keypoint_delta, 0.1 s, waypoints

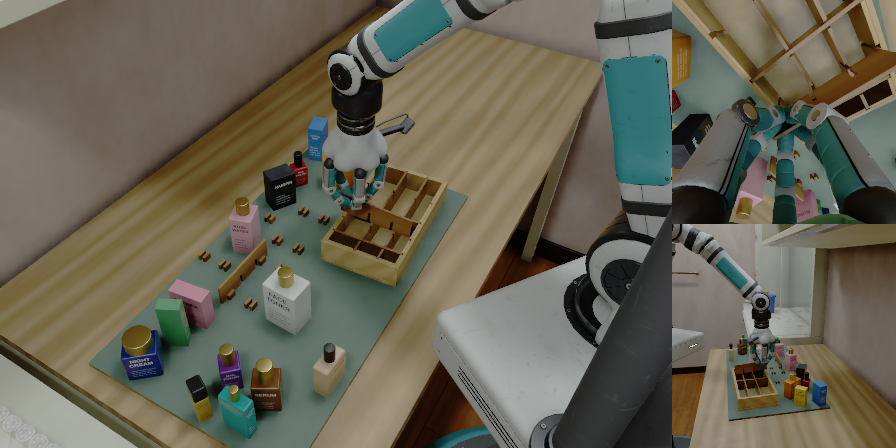R 37 678 791, 1 100 2, -45 2 -89, 12, tips 0 -10 145, 10 -2 147, 8 14 147, -8 14 147, -10 -3 147. Base. Camera 1545, 1 69 73, 100 -1 0

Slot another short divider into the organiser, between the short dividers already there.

R500500500495501490505501511t500502499i496503498m498495498r502495498l503504498
